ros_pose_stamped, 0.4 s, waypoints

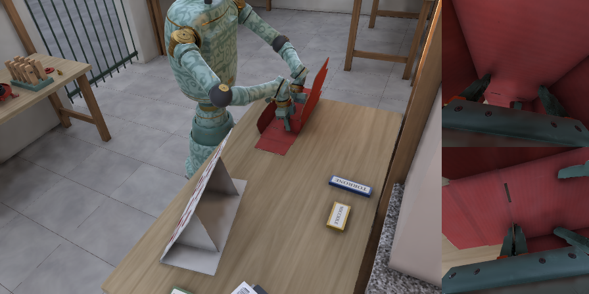R 517 -143 30, 20 0 -98, -1 100 0, 3. L 493 -48 18, 0 -51 -86, 100 0 0, 100. Base. Camera 925 -1324 978, -43 64 -64, 87 48 -10
right_pose: {position: {x: 0.5173, y: -0.1434, z: 0.0296}, orientation: {x: -0.003, y: 0.995, z: 0.000, w: 0.099}}
right_gripper: {position: 0.0032}
left_pose: {position: {x: 0.4927, y: -0.0481, z: 0.0183}, orientation: {x: 0.683, y: 0.681, z: -0.188, w: 0.187}}
left_gripper: {position: 0.0996}
base: {forward: 0.0000, left: 0.0000, turn_left: 0.000}

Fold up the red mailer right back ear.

right_pose: {position: {x: 0.5198, y: -0.1434, z: 0.0092}, orientation: {x: -0.006, y: 0.995, z: -0.001, w: 0.096}}
right_gripper: {position: 0.0042}
left_pose: {position: {x: 0.4929, y: -0.0482, z: 0.0079}, orientation: {x: 0.680, y: 0.685, z: -0.186, w: 0.184}}
left_gripper: {position: 0.1000}
base: {forward: 0.0001, left: 0.0000, turn_left: 0.000}
